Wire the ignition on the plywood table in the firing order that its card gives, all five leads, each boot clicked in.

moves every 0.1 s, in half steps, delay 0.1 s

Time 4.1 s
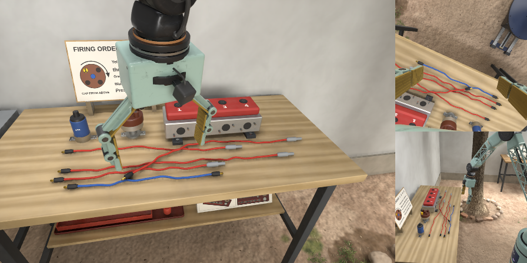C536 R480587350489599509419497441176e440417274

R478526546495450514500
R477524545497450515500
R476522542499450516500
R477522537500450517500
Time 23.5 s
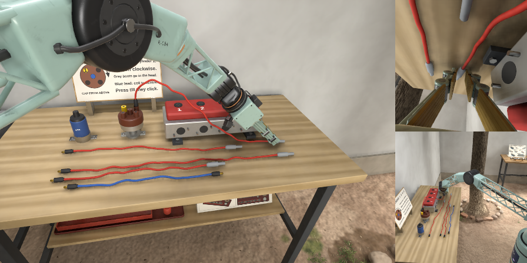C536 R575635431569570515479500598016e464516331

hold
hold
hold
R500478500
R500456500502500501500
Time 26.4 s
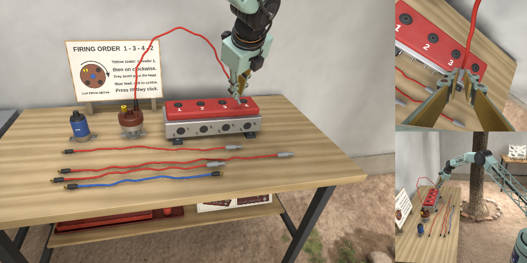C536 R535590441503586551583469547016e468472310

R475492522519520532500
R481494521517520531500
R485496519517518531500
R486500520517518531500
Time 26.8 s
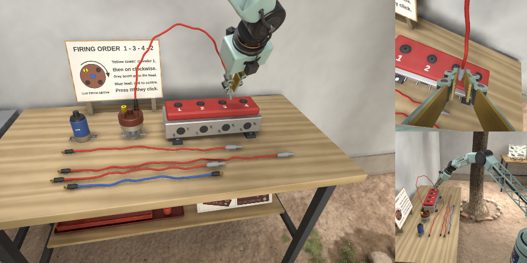C536 R531589446494579561594484530016e470472309

R490506522515518527500
R490514525513514521500
R492524529508508513500
R494528527
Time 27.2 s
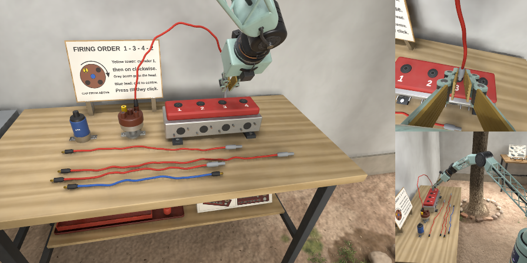C536 R529591451489573568598497520016e473477310

R496520519
hold
hold
hold
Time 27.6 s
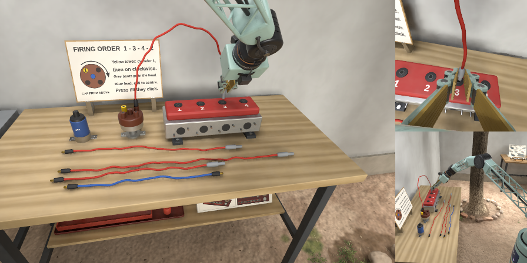C536 R528594453489572568598497519016e473480312

hold
hold
R500510500501500503500
R498518499502502504500
R500524500502502504500
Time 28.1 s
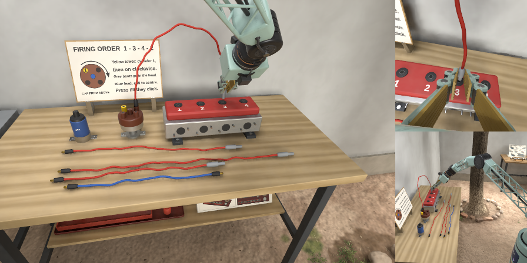C536 R528595453488572568598498519016e474481312

R500520500
R500520500
R500518500
R500510500
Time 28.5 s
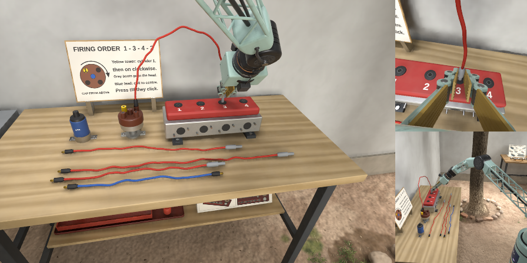C536 R528600453488571569598499519016e474484313

R500506500
hold
hold
R500512500
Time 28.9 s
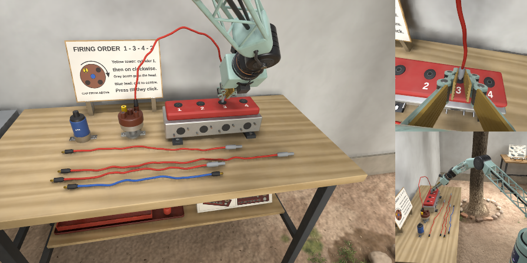C536 R528600453488571569598499518016e475484313

R500520500
R500528500
R500526500
R499532502
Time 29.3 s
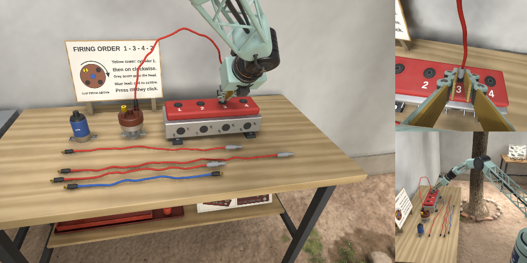C536 R528603453488570570598499519016e475485313

R499534502
R499524502
hold
R499508502
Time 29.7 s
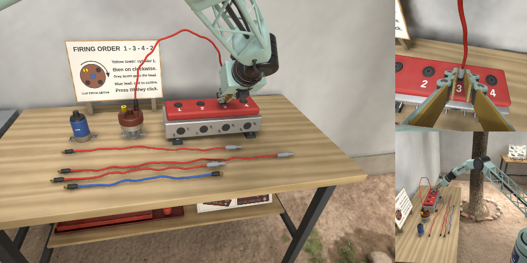C536 R528604453488570570598499519016e476486313

R499498502
R500496500
R500496500
R500496500
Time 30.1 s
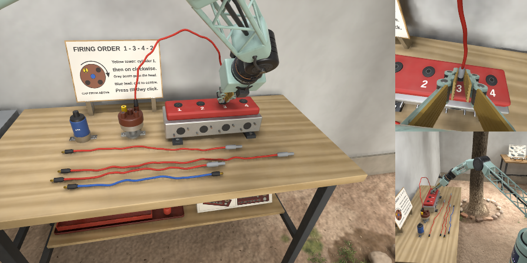C536 R528604453488571569598499518016e475486313

hold
hold
hold
hold
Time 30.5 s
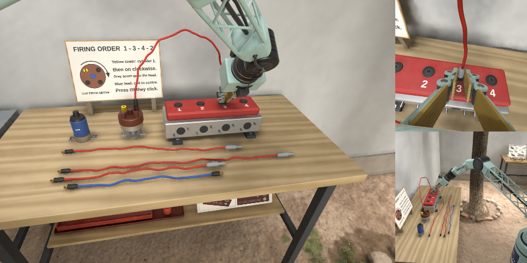C536 R528604453488571569598499518016e475486313

hold
R500496500498500499510
R500496500503500499500
hold
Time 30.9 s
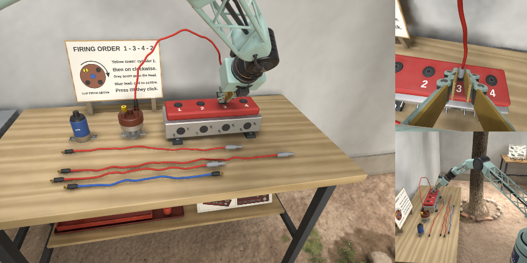C536 R528603453488572569598499519026e475486313

hold
hold
hold
R504480481
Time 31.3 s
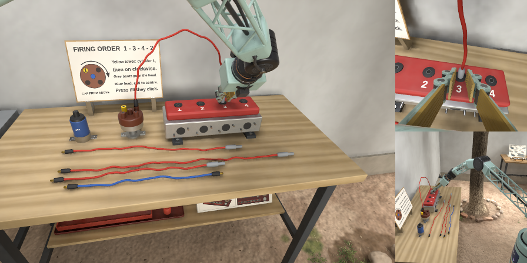C536 R528603453488571569598499519026e475486313

R504462459499502502500
R490460447490508510500
R473480450480516518500
R462498457475520522500
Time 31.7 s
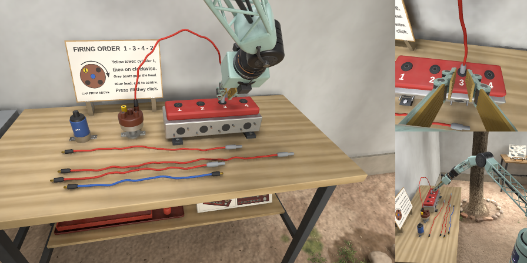C536 R526597444488574566599506512026e473475308

R456500458474520524500
R451506459471520524500
R443510456470520526500
R435510453470520526500
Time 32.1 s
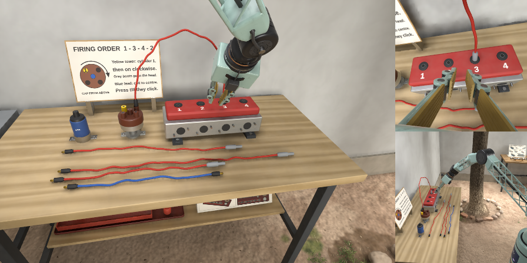C536 R516598435484582555597523494026e468468308

R433514452471520524500
R429518449470518523500
R422516447470518523503
R416518445469518525500
